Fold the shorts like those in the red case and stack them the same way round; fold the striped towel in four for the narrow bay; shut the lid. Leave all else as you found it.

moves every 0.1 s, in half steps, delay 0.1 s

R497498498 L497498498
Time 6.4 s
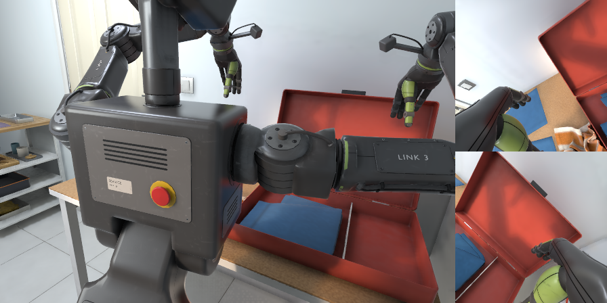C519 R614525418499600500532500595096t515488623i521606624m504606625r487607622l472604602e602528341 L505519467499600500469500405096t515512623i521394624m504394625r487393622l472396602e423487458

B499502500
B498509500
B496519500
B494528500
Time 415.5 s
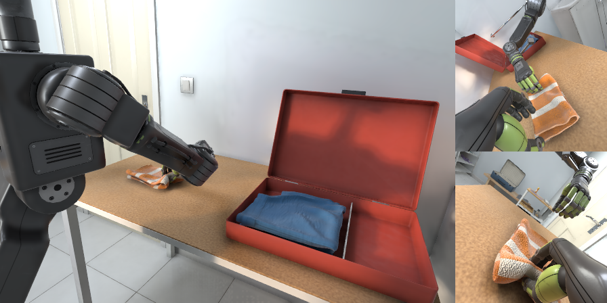C519 R446614503475595516419470550009t516537623i520561626m504561626r487557622l473556609e483561414 L401586530512599493413514547041t515482624i521425625m504425625r487424622l472423610e319532500

R498490496r500496499l500499500
R498480496t502525489m500489495l500499500
R499472497r501497499
R499468497e515484503
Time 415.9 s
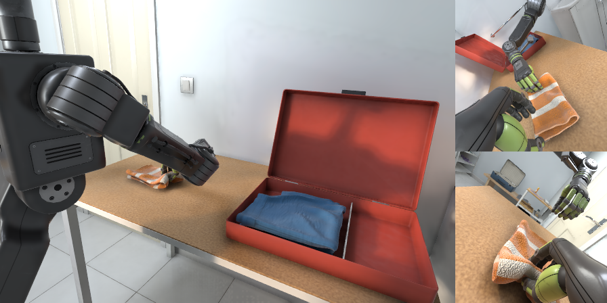C519 R445613503475596515419470550008t517537623i522560626m505560626r487555622l473555609e484560413 L401586530512599493413514547041t515482624i521425625m504425625r487424622l472423610e319532500

R497468498r500497499l500499500
R496470499
R496476499
hold
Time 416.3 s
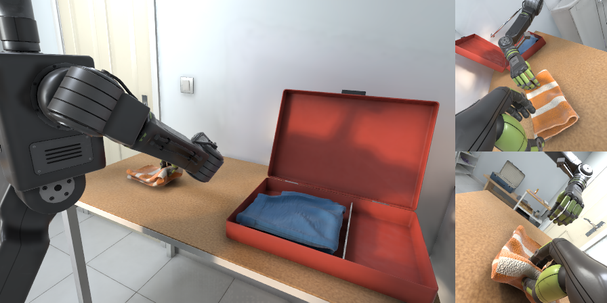C519 R444606504475596515419470550008t517537623i522560626m504560626r487554622l473554609e487557414 L401586530512599493413514547041t515482624i521425625m504425625r487424622l472423610e319532500

Rt502526489m500489495
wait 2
Ri498480493r501497500
R499500497i498480492
R498506499m501488495l500499500
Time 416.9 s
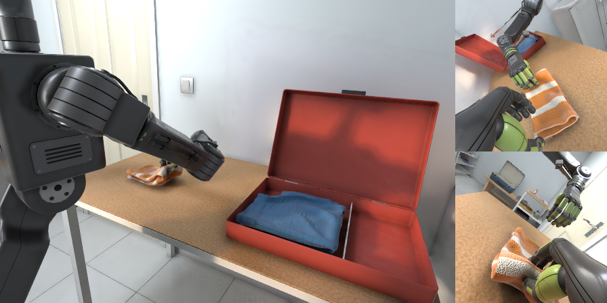C519 R444605504475596515419470550008t517537623i522561627m503559626r487553622l473553609e487557414 L401586530512599493413514547041t515482624i521425625m504425625r487424622l472423610e319532500

R497514498t502527488
R496522499r500498499
R497526501
R498526499r500498499
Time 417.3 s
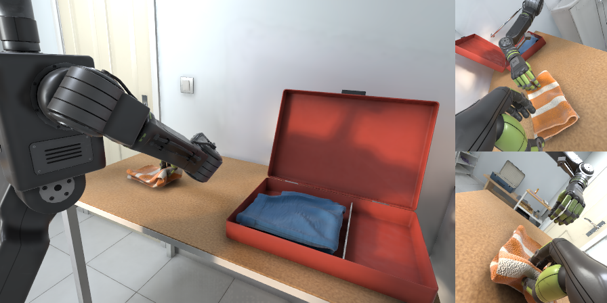C519 R444609504475596515419471550008t517537623i521560626m503559626r487552623l473553609e485558414 L401586530512599493413514547041t515482624i521425625m504425625r487424622l472423610e319532500

R499522497i499480492
R501514496
R501508496499500497500t502526489
R501506498498500496500t500517494i497487495m502494497r500502500l499504500
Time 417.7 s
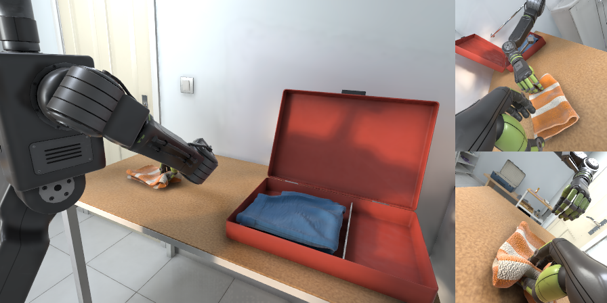C519 R444613504475595515419470550007t518537623i523560627m503558626r487552622l473553609e483560415 L401586530512599493413514547041t515482624i521425625m504425625r487424622l472423610e319532500

R501504498495500492500t498501499i497499498m501503499r500510500l499510500
R505502496495500490500t497491501i498507499m501509499r501514500l500511500
R507502493493500488500i499505499m500507499r501513500l500509500
R510502492493500488500t498484501i500511499m500512500r500513499l500511500
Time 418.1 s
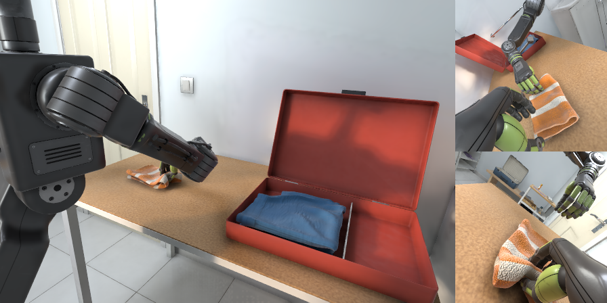C519 R444614504479597513417476551014t517534623i521563626m504562625r487560622l472561609e483559416 L401586530512599493413514547041t515482624i521425625m504425625r487424622l472423610e319532500

R508500491494500491500t499489500r500507500l500510500
R509498489497500493500t500489500i500514499m500515500r500510500l500513500
R508498491497500493500t500495500
R508500491497500493500t500492500i500514499m501515499r500510500l501508500
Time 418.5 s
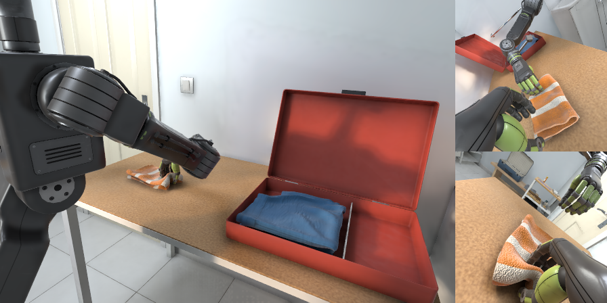C519 R446614503486599509416483551041t515519624i521575625m504575625r488573622l472574609e485557416 L401586530512599493413514547041t515482624i521425625m504425625r487424622l472423610e319532500

R507498493496500495500t500493500i500511499m501512499r500508500l500508500
R510498492496500495500t500491500i500513500m501513499r500509500l500510500
R510498492498500496500t500492500i500510500m500511499r500509500
R508498491498500496500t500491500i500510500m500511500r500512499l500505499
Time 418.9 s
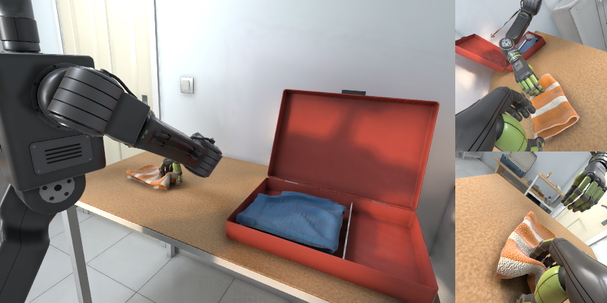C519 R448614501490599506415488552066t515510624i521591624m505591624r488584622l472587609e486555416 L401586530512599493413514547041t515482624i521425625m504425625r487424622l472423610e319532500

R507496493498500496500r500510499l500505498
R503496495i500503500m500503501r500507499
Ri500499501m499499501r500501500l500502499
Ri500494501m499497501r500497501
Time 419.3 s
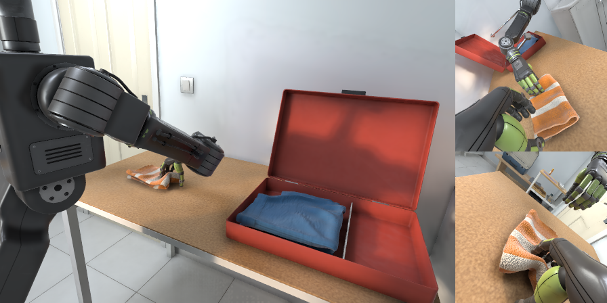C519 R450614500492600505415491552084t515501624i521600624m505601624r488597621l473592608e487555416 L401586530512599493413514547041t515482624i521425625m504425625r487424622l472423610e319532500

Ri500493501m499496501
Ri500493501m500495501
Ri500494501m500495501r500499500
Rm500495500
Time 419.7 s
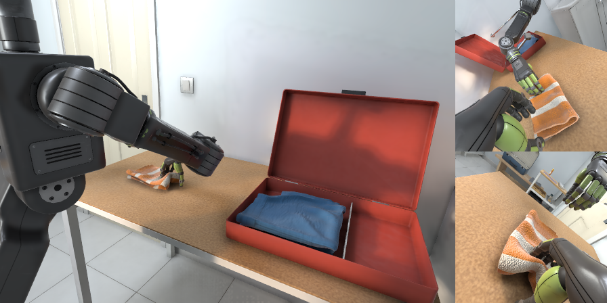C519 R450614500492600505415491552079t515501624i521594625m504597625r488594622l473591608e487555416 L401586530512599493413514547041t515482624i521425625m504425625r487424622l472423610e319532500

Ri500496500m500495500
hold
Rm500497500
Ri501499500m500497500
Rt500497500i501503500m500501500r500503500l499506498
R499492497t500496500i500505500m500502500r500504500
R498484499t500497500m500502500r500503500
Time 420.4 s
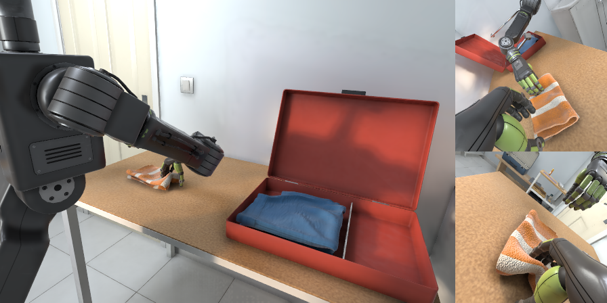C519 R450614500492600505415491552077t515500624i521592625m504593625r488594622l473592608e487555416 L401586530512599493413514547041t515482624i521425625m504425625r487424622l472423610e319532500

R496476499t501496500i500507500m500506500r500504500l499505498
R494476501i500504500m500505500e504486505
R491482503502500501500t500495500i500505500m500507500r500506500l500505497e501488510
R486488507t500497500i500502500m500504500r500504500
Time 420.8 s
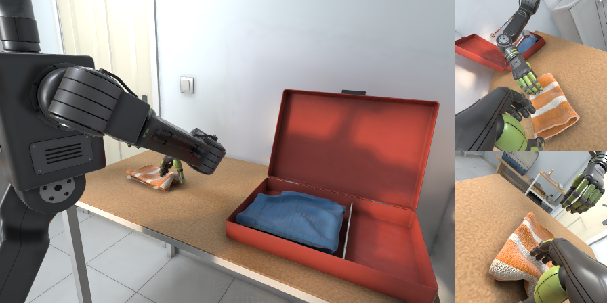C519 R449611501492600505415491552089t515495624i521599625m504598625r488599622l472599605e488553416 L401586530512599493413514547041t515482624i521425625m504425625r487424622l472423610e319532500

R484500506501500503500t500496499i500504499m500505500r500505500l500504498
R488506504
R493508500
hold
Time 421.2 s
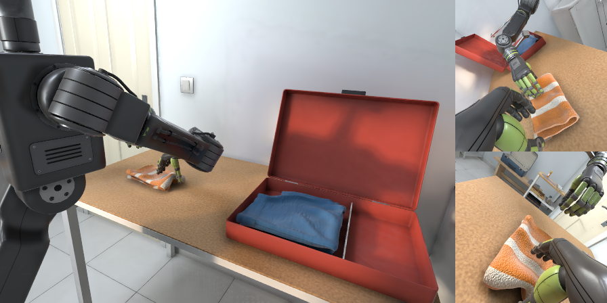C519 R446610503491599505415490552096t515491624i521604625m504604625r488605622l472602604e486553418 L401586530512599493413514547041t515482624i521425625m504425625r487424622l472423610e319532500

R499498497t500499500
hold
Rt500501501i500499501m500499500r500499500l500499500
R496504499
R492512502t500503501i500498501m500497500r500497500l500499501
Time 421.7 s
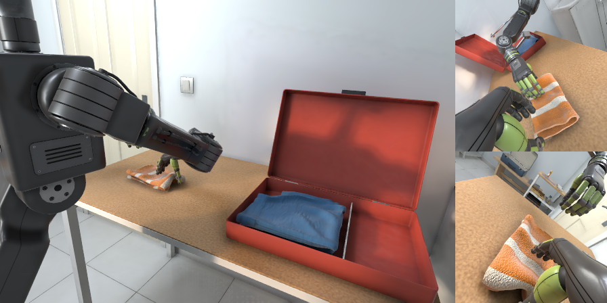C519 R446611503491599505415490552096t515489623i521604625m504604625r488605622l472603603e486553418 L401586530512599493413514547041t515482624i521425625m504425625r487424622l472423610e319532500

R491516503m500498500l500497502
R491514503t500504501i500496501m500497500r500498500l500500501
R492508502t500507502i500497501m500499500r500495500l500496502
R493506500502500501500t500502500i500500499m500498500r500499500l500498501
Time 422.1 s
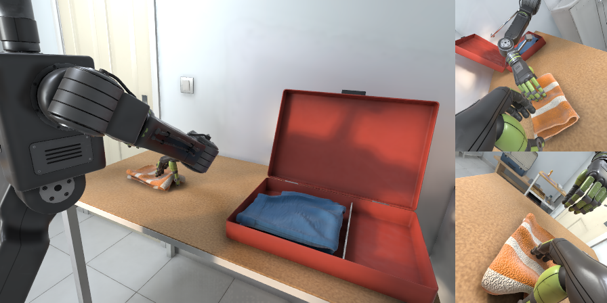C519 R444614504491599505415490552094t515493624i521601626m504601625r488602622l472601604e483554419 L401586530512599493413514547041t515482624i521425625m504425625r487424622l472423610e319532500

R494504501t500502499i500497499m500496500r500496500l500498501
R492500502502500501500t500501499i500495499m500495500r500496500l500497501
R492500502502500501500t500503499i500494499m500495500
R494500501502500501500t500505500i500496500m500495500r500496500l500495502
